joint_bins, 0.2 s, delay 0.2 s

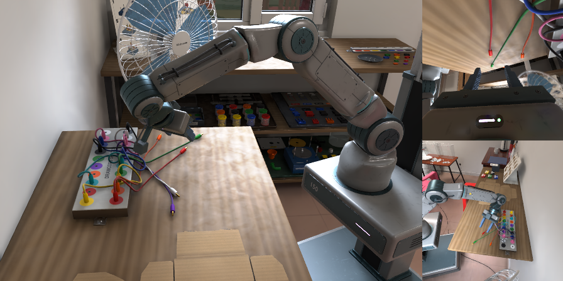R joints 13 42 13 70 -37 104 -38, 558 -167 63, -53 -45 -72, 64 -77 1, 54. Torso joints 303. Camera 869 646 545, -38 -78 -50, -90 43 2

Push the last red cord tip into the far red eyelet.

128 129 128 129 128 126 129 125 128
